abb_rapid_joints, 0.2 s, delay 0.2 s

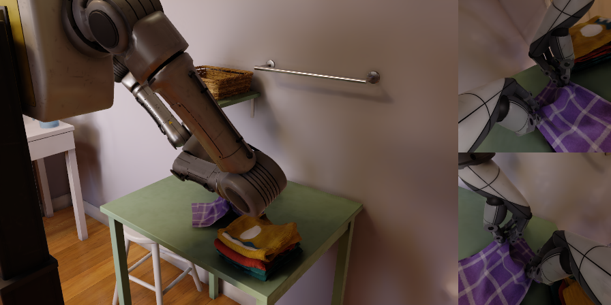R joints 19 35 -71 109 -10 -84 105, 484 -152 87, 5 7 -100, 90 -43 1, 0, tips 18 45 135, 25 57 137, 6 56 135, -11 51 131. L joints 62 23 -108 82 23 -16 56, 555 -78 79, -1 -4 -100, -40 91 -3, 0, tips 19 -50 131, 26 -63 136, 6 -60 135, -11 -56 131. Torso joints 906. Base. Camera -352 -831 662, 72 59 -36, 64 -77 0
T_ROB_R: MoveAbsJ [18.7,35.3,-70.6,109.0,-9.7,-84.3,105.1], vmax, fine, tool0;
T_ROB_R: g_MoveTo 0.0;
T_ROB_R: Set_thumb [17.6,45.3,134.8];
T_ROB_R: Set_index [25.3,57.4,136.7];
T_ROB_R: Set_middle [5.9,56.5,135.0];
T_ROB_R: Set_ring [-11.5,51.2,130.9];
T_ROB_L: MoveAbsJ [62.2,23.2,-108.3,82.0,23.3,-16.5,56.0], vmax, fine, tool0;
T_ROB_L: g_MoveTo 0.0;
T_ROB_L: Set_thumb [18.8,-50.2,130.9];
T_ROB_L: Set_index [26.4,-63.1,135.9];
T_ROB_L: Set_middle [6.0,-60.2,135.0];
T_ROB_L: Set_ring [-11.3,-55.6,131.2];
Set_torso [906.2];
Set_base [0.0,0.0,0.0];

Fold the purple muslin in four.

T_ROB_R: MoveAbsJ [18.8,35.6,-70.2,110.4,-9.4,-85.4,104.5], vmax, fine, tool0;
T_ROB_R: Set_thumb [21.2,77.0,119.3];
T_ROB_R: Set_index [20.6,37.1,127.5];
T_ROB_R: Set_middle [5.7,48.2,130.7];
T_ROB_R: Set_ring [-11.5,52.1,130.9];
T_ROB_L: MoveAbsJ [62.8,23.8,-108.3,83.4,23.4,-17.1,56.2], vmax, fine, tool0;
T_ROB_L: Set_thumb [19.8,-68.4,121.7];
T_ROB_L: Set_index [22.5,-44.2,128.0];
T_ROB_L: Set_middle [6.0,-51.2,131.0];
T_ROB_L: Set_ring [-11.3,-55.3,131.2];
Set_base [0.1,0.1,0.0];
